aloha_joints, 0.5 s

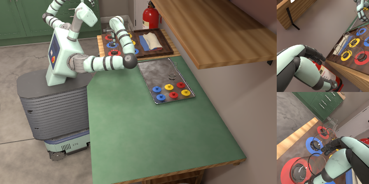R joints 113 63 -41 122 135 -93 46, 448 -38 118, -5 1 -100, 27 96 0, 72, tips 13 -8 104, 18 77 105, 4 77 105. L joints 145 143 -71 118 162 -88 9, 396 388 221, 34 -25 -91, -73 53 -42, 52, tips 13 -7 105, 18 -71 106, 4 -72 106. Torso joints 31. Base. Camera 3 -1502 943, 30 70 -65, 92 -40 0
[2.530, 2.493, -1.235, 2.051, 2.833, -1.543, 0.159, 0.64, 0.013, -0.007, 0.105, 0.018, -0.071, 0.106, 0.004, -0.072, 0.106, 1.965, 1.102, -0.713, 2.133, 2.360, -1.626, 0.794, 0.89, 0.013, -0.008, 0.104, 0.018, 0.077, 0.105, 0.004, 0.077, 0.105, 0.031, 0.000, 0.000, 0.000]

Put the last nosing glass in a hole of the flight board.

[2.530, 2.493, -1.235, 2.051, 2.834, -1.543, 0.159, 0.64, 0.013, -0.007, 0.105, 0.018, -0.072, 0.106, 0.004, -0.072, 0.106, 1.965, 1.102, -0.713, 2.133, 2.360, -1.626, 0.795, 0.83, 0.013, -0.001, 0.105, 0.018, 0.079, 0.105, 0.003, 0.079, 0.105, 0.031, 0.000, 0.000, 0.000]
